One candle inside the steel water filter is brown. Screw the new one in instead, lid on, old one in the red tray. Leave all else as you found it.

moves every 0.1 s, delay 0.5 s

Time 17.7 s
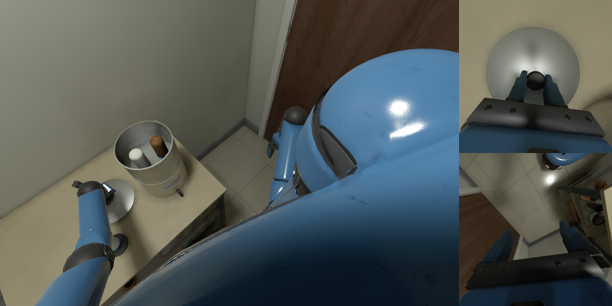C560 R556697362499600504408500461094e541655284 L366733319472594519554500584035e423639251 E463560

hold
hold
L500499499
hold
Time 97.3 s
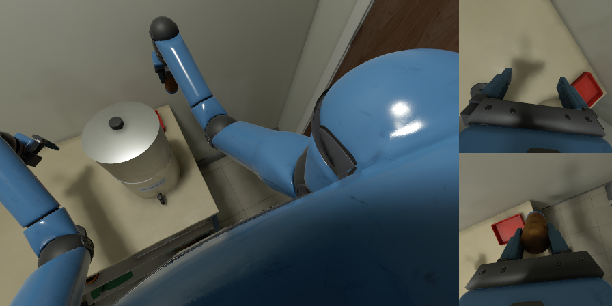C560 R445642408480594528595512528048e498622333 L354652324478594526543485589094e414632255 E463560

R500518499e500520500 L500519499e500520500
R500517500e499519501 L500518500e500519501
R500513500e499518502 L500514500e499518502
R500509500e499513501 L501509500e499513502
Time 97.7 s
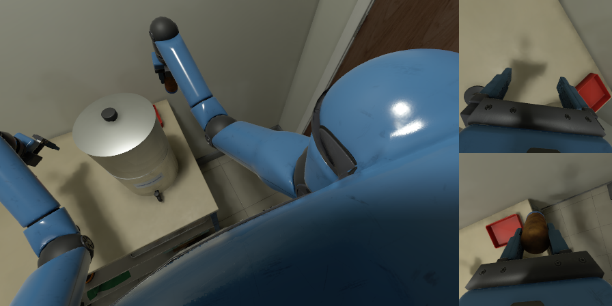C560 R445642408480594528595512528048e498622333 L354652324478594526543485589094e414632255 E463560

R500504499e500506500 L501504500e500507501
R501500499
L500500499
hold
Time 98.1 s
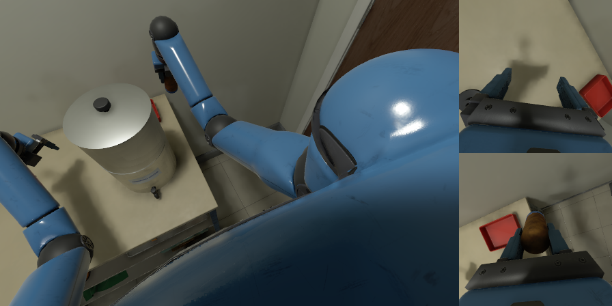C560 R445641408480594528595512528048e498622333 L354650324478594526543485589094e414632255 E463560

hold
hold
R484502494494512509500
R468504489489524517500
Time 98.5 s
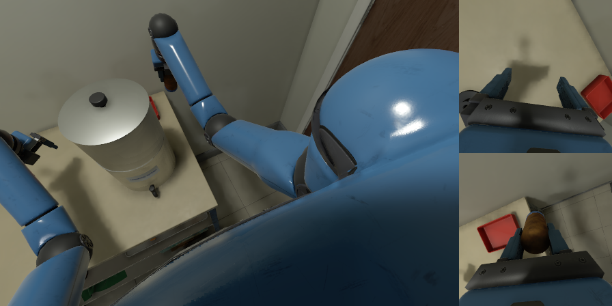C560 R445640408480594528595512528048e498621333 L354650324478594526543485589094e413632255 E463560

R463504488486528519500
R463504487483528519500
R463504487481528518500
R464504488480528516500
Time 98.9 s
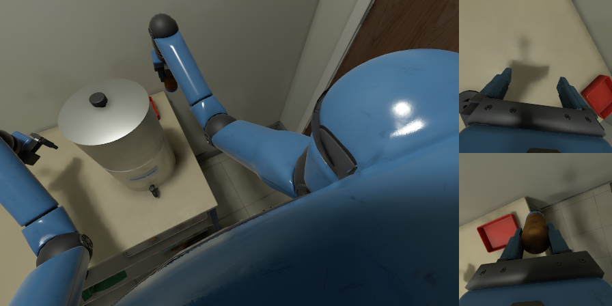C560 R443641407477594526596518521048e498621333 L354650324478594526543485589094e413632255 E463560

R465503488478528515500
R466503488477528514500
R468503488476528512500
R468502488475527511500
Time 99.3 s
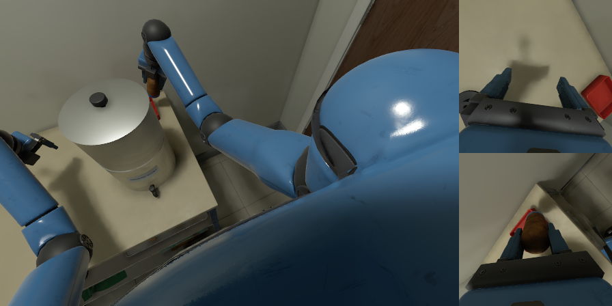C560 R426643401460590516586543472048e495619333 L354650324478594526543485589094e414632255 E463560

R469502489474525509500
R473502490475523507500
R484501494484515504500
R495499498
